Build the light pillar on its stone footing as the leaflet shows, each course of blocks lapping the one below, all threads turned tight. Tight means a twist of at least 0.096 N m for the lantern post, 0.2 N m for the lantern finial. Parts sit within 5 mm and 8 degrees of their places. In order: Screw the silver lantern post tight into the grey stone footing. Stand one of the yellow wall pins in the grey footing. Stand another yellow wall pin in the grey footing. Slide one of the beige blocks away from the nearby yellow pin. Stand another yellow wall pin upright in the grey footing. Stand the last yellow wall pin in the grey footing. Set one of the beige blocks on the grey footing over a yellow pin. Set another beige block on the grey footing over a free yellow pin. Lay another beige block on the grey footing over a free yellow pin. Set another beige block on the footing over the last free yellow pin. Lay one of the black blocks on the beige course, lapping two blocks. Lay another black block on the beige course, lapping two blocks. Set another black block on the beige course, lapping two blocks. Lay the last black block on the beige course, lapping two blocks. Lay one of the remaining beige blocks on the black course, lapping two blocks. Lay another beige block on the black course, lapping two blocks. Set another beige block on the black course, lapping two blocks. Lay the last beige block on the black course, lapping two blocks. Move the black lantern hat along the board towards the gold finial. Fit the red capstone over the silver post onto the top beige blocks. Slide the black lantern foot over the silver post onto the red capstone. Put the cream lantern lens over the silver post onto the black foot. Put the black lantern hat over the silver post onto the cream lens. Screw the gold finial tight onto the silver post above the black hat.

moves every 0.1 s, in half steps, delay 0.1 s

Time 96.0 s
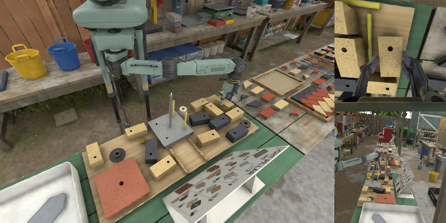C544 R595661439500600500579500561059e505602431

R419466518500512500500
R404494522500514500500
R421520517500512500500
R452534510
R481528505501504503500
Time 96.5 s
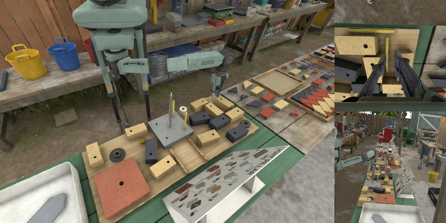C544 R576655443501600499585499553019e490590414

hold
hold
hold
R500502500
hold
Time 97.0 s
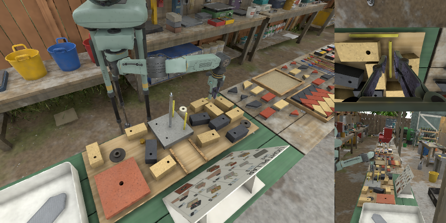C544 R574659444500600500586500552019e489591413

hold
hold
R499520502500498500500
R499538502
R499550502e505516498
R500550500
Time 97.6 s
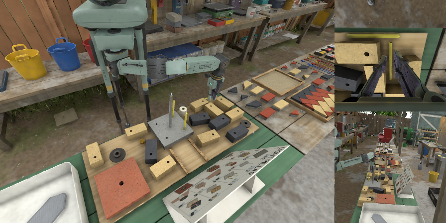C544 R573664444500600500585500552019e489594412

R500542500
R500530500500500500481
R500516500
R500506500
hold
